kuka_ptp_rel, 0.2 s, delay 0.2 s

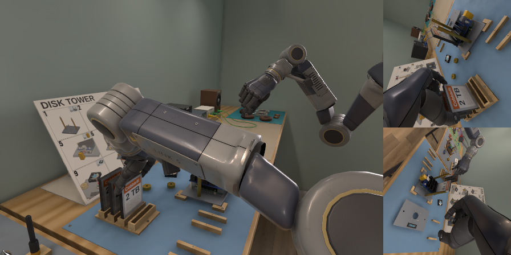R joints 44 37 -34 113 53 -99 -61, 482 -209 206, 45 -14 -88, 30 95 0, 16, tips 16 25 124, 15 69 125, 6 43 74, -10 40 66, -22 39 59. L joints 33 57 -49 57 75 -71 -96, 654 195 102, 47 0 -88, 0 100 0, 46, tips 15 -5 124, 15 -88 125, 6 -44 74, -10 -40 66, -22 -39 60. Torso joints 586. Base. Camera 339 552 362, 41 -87 -27, -90 -43 2

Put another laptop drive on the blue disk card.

R: GRIP(15.7)
L: GRIP(27.8)
L: SET_thumb({thumb_x 1.2, thumb_y -13.2, thumb_z -3.4})
L: SET_index({index_x 1.5, index_y 12.4, index_z -4.2})
L: SET_middle({middle_x 0.0, middle_y -0.1, middle_z -2.3})
L: SET_ring({ring_x 0.0, ring_y 0.0, ring_z -2.2})
L: SET_little({little_x 0.2, little_y -1.0, little_z -1.4})
